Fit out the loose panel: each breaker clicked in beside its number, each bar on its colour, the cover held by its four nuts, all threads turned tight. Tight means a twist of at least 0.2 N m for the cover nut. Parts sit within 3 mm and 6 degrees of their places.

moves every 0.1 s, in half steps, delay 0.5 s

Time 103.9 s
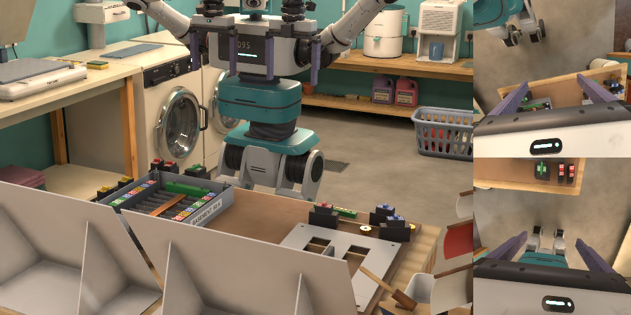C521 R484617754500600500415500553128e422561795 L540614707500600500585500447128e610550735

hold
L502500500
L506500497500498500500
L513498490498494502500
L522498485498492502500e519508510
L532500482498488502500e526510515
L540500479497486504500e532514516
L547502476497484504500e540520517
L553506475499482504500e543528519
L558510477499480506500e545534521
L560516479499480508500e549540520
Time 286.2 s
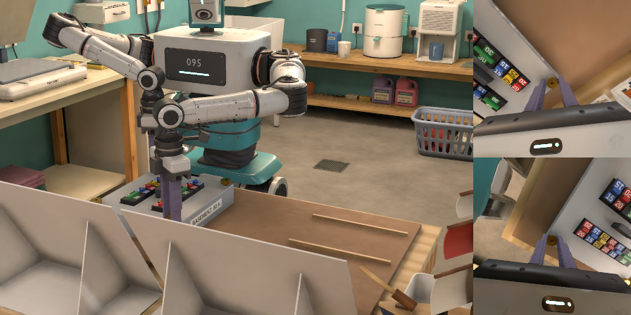C521 R443674690500600500492500400026e378577714 L461674604500600500548500412034e532605630

R500500500500394500500e496508500 L500500500500394500500
R502500500500386500500 L500500500500384500500
R502498500500384500500 L500500500500382500500
R500500500500384500500 L500500500500382500500
R500500498500384500500e492508500 L500500500500382500500e498494500
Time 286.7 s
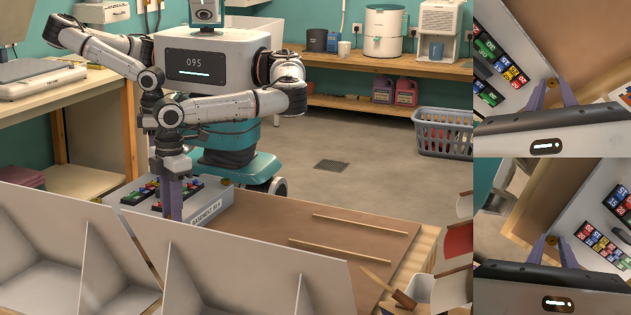C521 R443674690500600500508500400034e377577714 L461674604500600500562500421034e532605631

R500500500500384500500 L500500500500382500500
R500500500500386500500 L500500500500382500500
R500500500500386500500 L500502500500382500500
R500500500500384500500e496508500 L500500500500382500500
R500500500500384500500 L500500500500382500500
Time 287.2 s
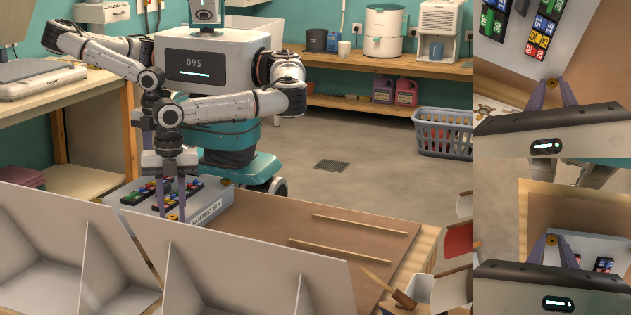C521 R443674690500600500592500461034e376581713 L461674604500600500598500520034e532605631

R500500500500384500500 L500500500500382500500
R500500500500384500500 L500502500498382500500
R500500500500410500500e494504502 L500500500498382500500
R500502500500458500500 L500500500500384500500
L500500500500384500500e500494498
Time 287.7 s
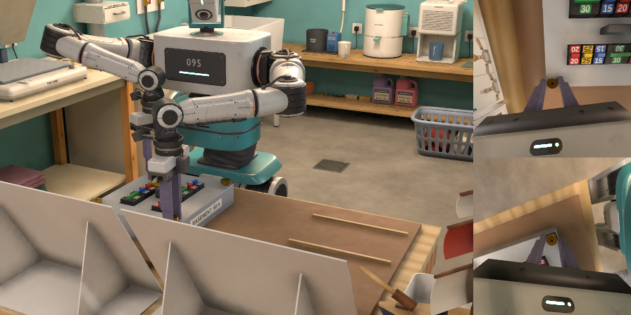C521 R443674690499600500576500565034e375584713 L461674604501600500525500597034e531604631

R500500500 L500500500500382500500
L500500500498382500500
L500500500500382500500
L500500500500382500500
L500500500500382500500
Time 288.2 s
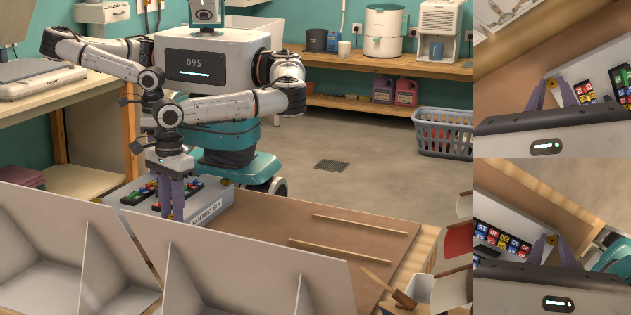C521 R443674690500600500513500599034e374586713 L461674604500600500424500565034e531605631

L500500500500382500500
Re502500500 L500500500500382500500e500492500
L500500500500384500500
L500500500500384500500
R500500500500500500466 L500500500500408500466
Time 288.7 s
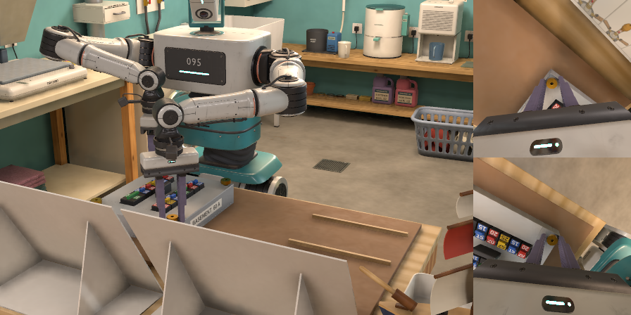C521 R443674690500600500513500599034e374586713 L461674604500600500409500459034e531604631

L500500500500456500500
hold
hold
hold
hold
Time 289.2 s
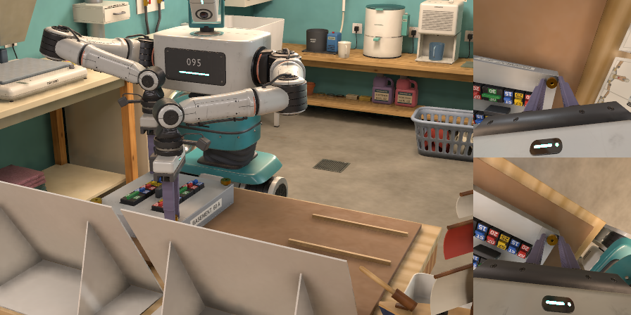C521 R443674690500600500513500599034e374586713 L461674604500600500494500400034e532603631

R500500500500526500500 L500500498500526500500
R500500500500572500500 L500500498500574500500
R500500500500604498500 L500500498500606500500
R500500500500614498500e502488504 L500500498500618500500
R500500500500616500500 L500500498500620500500
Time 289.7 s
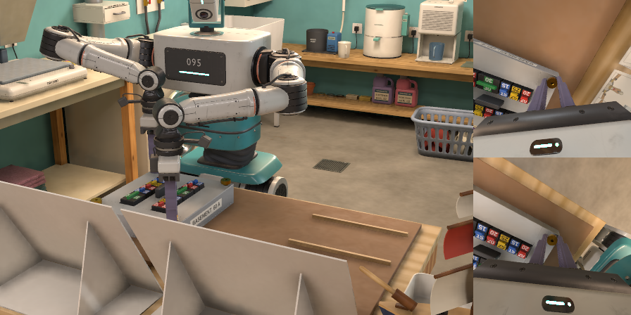C521 R443674690500600500513500599026e374586713 L461674604500600500505500400025e532603631

R500500500500616500500 L500500498500618500500
R500500500500614500500 L500500498500618500500
R500500500500614500500e506486500 L500500498500620500500
R500500500500616500500 L500500498500620500500
R502500500500616500500 L500500498500618500500
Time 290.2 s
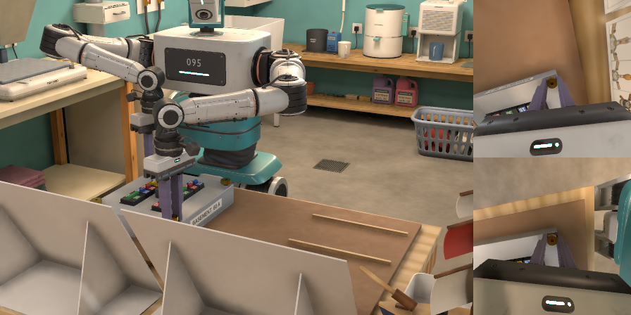C521 R443674690500600500580500560026e375585713 L461674604500600500431500428025e532604631

R502500500500616500500e506484500 L500500498500618500500
R502500500500618500500 L500500498500618500500
R500500498500618500500 L498500498500620500500
R500500498500618500500 L498500498500620500500
R500500500500592500500e506484502 L498500498500618500500
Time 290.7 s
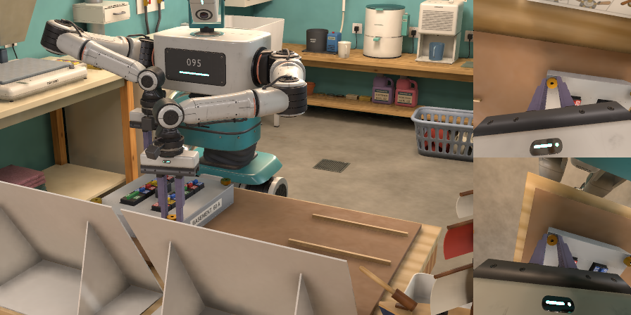C521 R442674690500600500590500456025e376582713 L461674604500600500405500531025e532604630

R500500500500546500500 L498500498500618500500
R498500498500514500500 L498500498500618500500
L498500498500618500500e498496498
L498500500500618500500
L498500500500618500500
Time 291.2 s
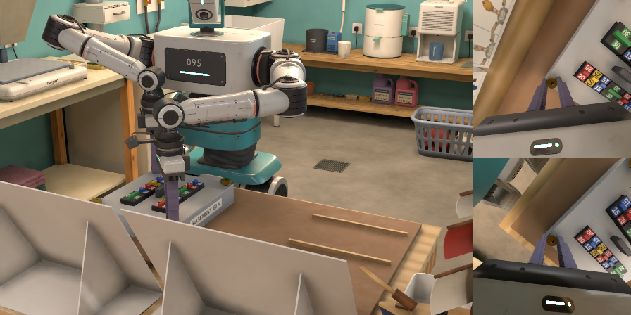C521 R443674690500600500506500400027e377578713 L462674604500600500487500599025e532605631

L498500500500620500500
L498500500500618500500
L500500500500618500500
L500500500500618500500
L500500500500618500500
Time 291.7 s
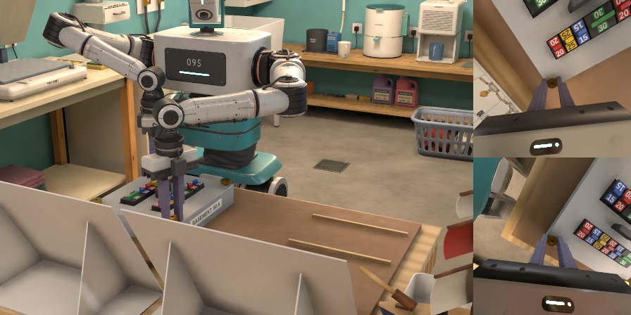C521 R443674690500600500494500400026e378577714 L461674604500600500583500555025e532605631

R498500500 L500500500500618500500
L500500500500592500500
L500500500500544500500
hold
hold
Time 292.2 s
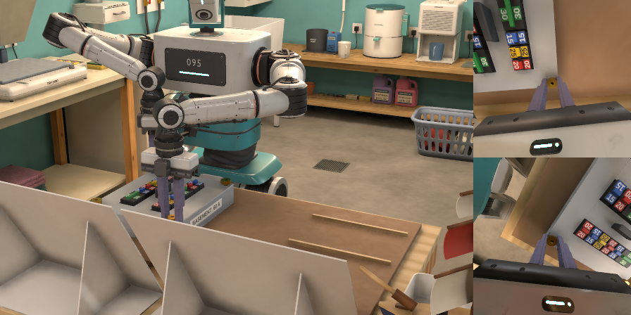C521 R443674690500600500494500400026e378577714 L461674604500600500586500449025e532605630

R498500500500500500510 L500500500500500500510
R498500500500500500508 L500500500500500500509
hold
hold
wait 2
R502498500 L500500500500492500500
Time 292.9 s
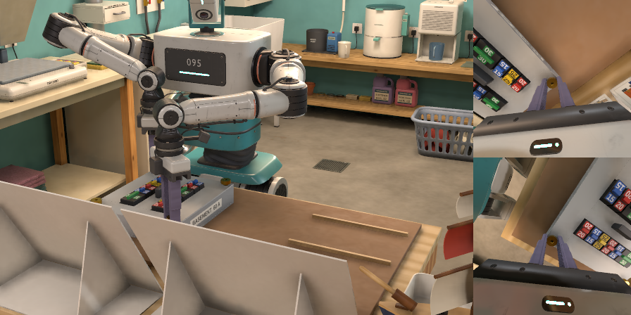C521 R443674690500600500494500400026e378577714 L461674604500600500548500412025e532605631

R500484500 L500500500500452500500e498494498
R498464500 L500500500500412500500
R488438507 L500500500500394500500
R473418514 L500502500500390500500
R444426528 L500500500500390500500
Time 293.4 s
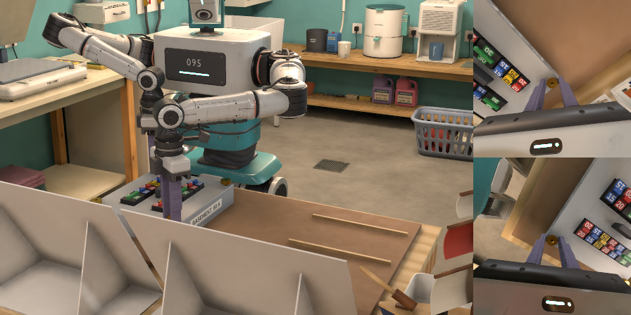C521 R443674690500600500494500400034e378577714 L461674604500600500549500413034e532605630

R422448539500500500540 L498500500500390500500
R430472534500500500540 L498500500500388500500
R451492525502500502540 L500500500500388500500
R475500512502500502534 L502502500500390500500e500496498
L500502500500390500500
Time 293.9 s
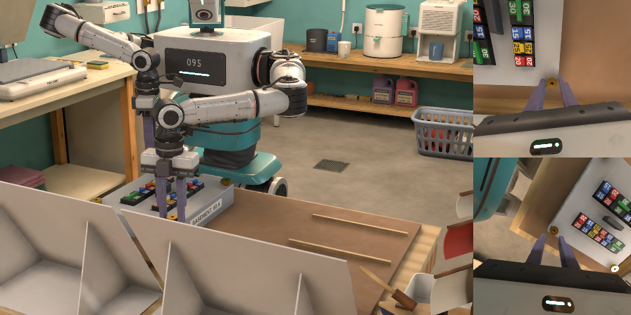C521 R438659692500600500494500400034e374571721 L461674604500600500598500480034e532605631

L500500498500390500500
L502500498500390500500
L500500500500390500500
L500500502500396500500
L500500500500436500500
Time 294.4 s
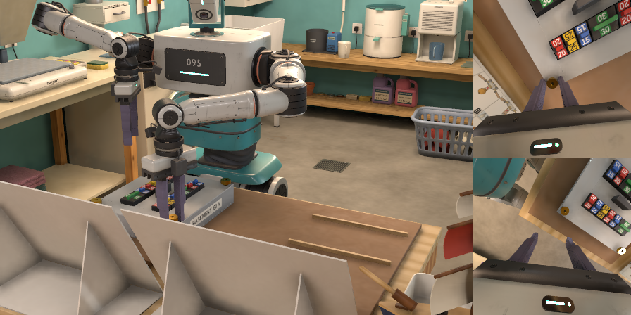C521 R424654699500600500494500400074e363572740 L461674604500600500566500576034e531605631

L500500500500478500500
hold
hold
L500500500
hold
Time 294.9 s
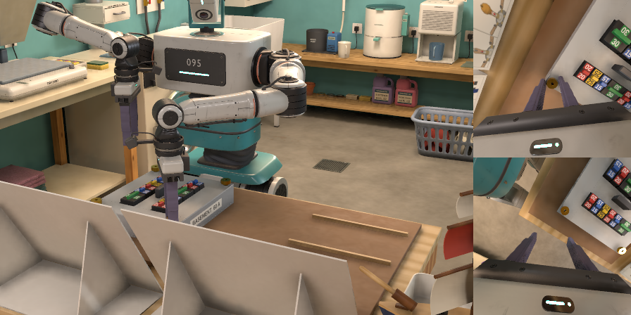C521 R424654699500600500494500400080e363572740 L461674604500600500473500596034e531605631

hold
L502500500
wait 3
L500500500500500500466
hold
hold
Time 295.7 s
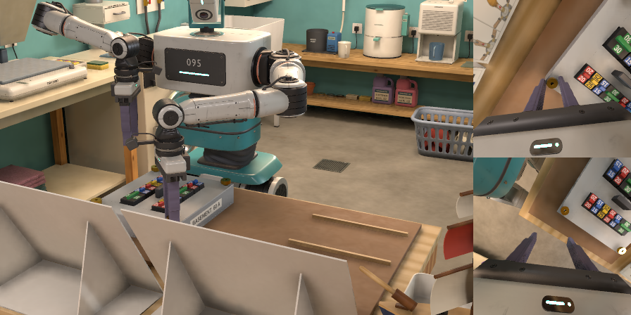C521 R424654699500600500494500400080e363572740 L461674604500600500470500595034e532605630

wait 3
L500500500500526500500
L500500500500570500500
L500500500500600500500
L500500500500608500500
L500500500500610500500e502496500
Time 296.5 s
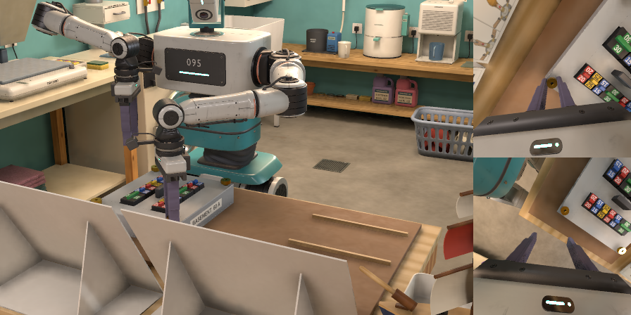C521 R424654699500600500494500400080e363572740 L461674604500600500470500595026e532605630

L500502500500610500500
L500502500500610500500
L500502500500612500500
L500502500500612500500
L500502500500610500500
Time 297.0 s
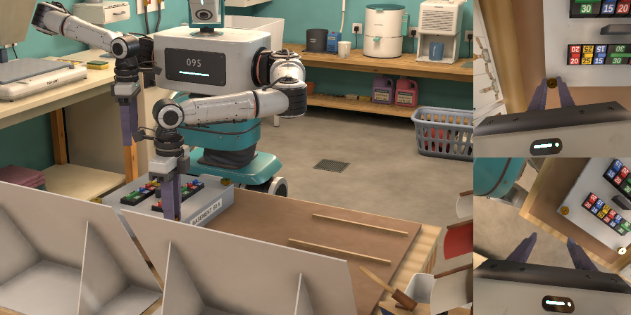C521 R424654699500600500494500400080e363572740 L461674604500600500544500590026e532605631

L500502502500612500500
L502502500500614500500
L500502500500614500500
R500500500 L500502500500614500500
L500502498500588500500
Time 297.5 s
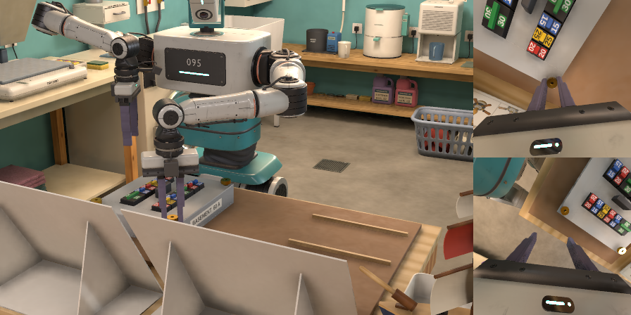C521 R424654699500600500494500400080e363572740 L461674604500600500600500507027e532605631

L500502498500542500500
hold
hold
L500502500500502500510
L500502500500502500508
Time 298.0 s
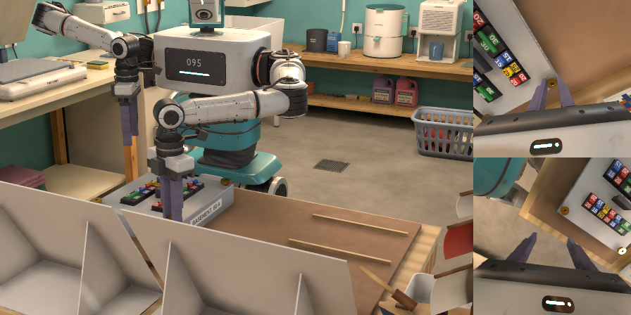C521 R425654699500600500494500400080e363572740 L462674604500600500558500418026e532605630

hold
hold
L502498498
L502484498
L502464500
L508436500500498500500e504464500
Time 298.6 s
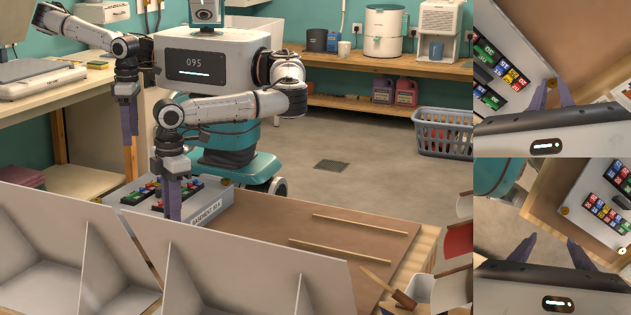C521 R424654699500600500494500400080e363572740 L461674604500600500549500413031e532605631

L522418499500494500500
L556426495500486500500
L590446492500478500540
L608470491500472500540
L608490491502472498540
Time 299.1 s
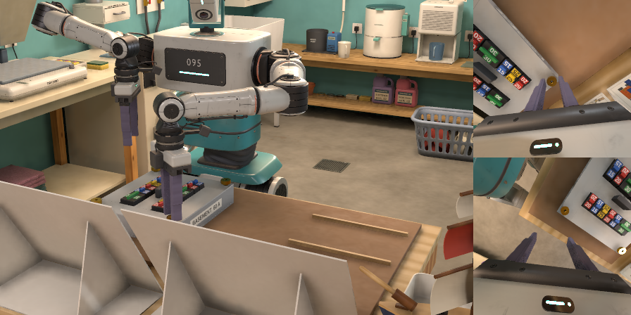C521 R424654699500600500494500400080e363572740 L462669604500600500549500413034e532604630

L584500493502480498540
L554500497502486500532
L526500498
L508500500500498498500
hold
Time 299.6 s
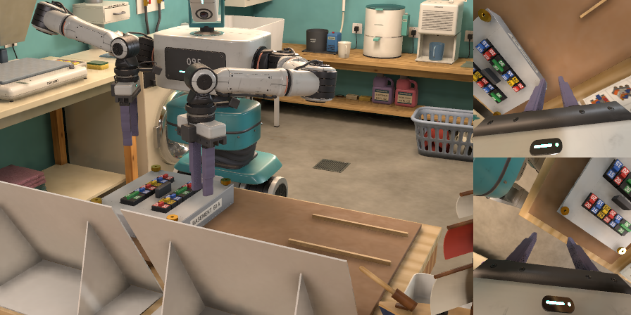C521 R425654699500600500494500400080e363572740 L483654602499600499564500423037e549596632

hold
hold
hold
hold
hold
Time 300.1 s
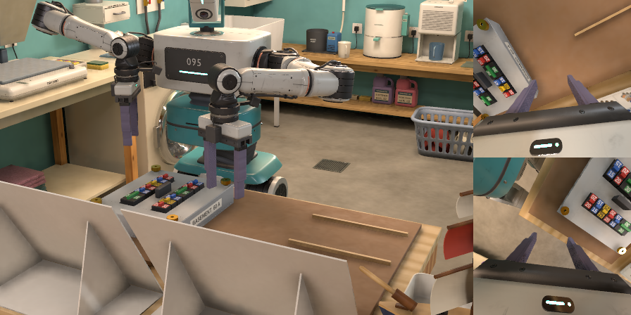C521 R424654699500600500494500400080e363572740 L493654602500600500571500429080e560597635

hold
hold
hold
hold
hold
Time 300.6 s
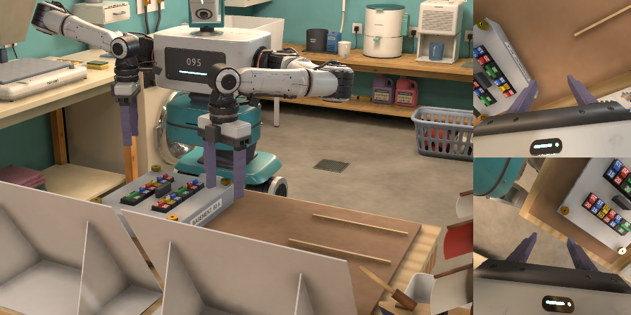C521 R424654699500600500494500400080e363572740 L493654602500600500571500429080e559597635

hold
hold
hold
hold
hold
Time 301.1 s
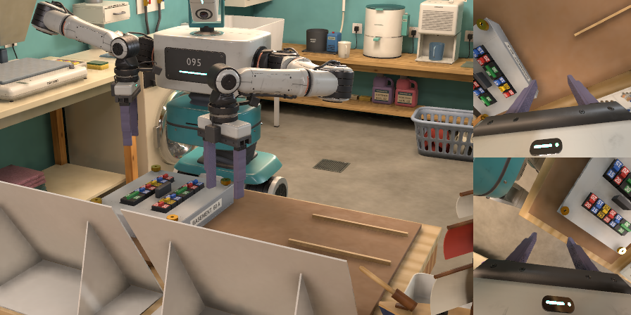C521 R424654699500600500494500400080e363572740 L493654602500600500571500429080e559597635

done
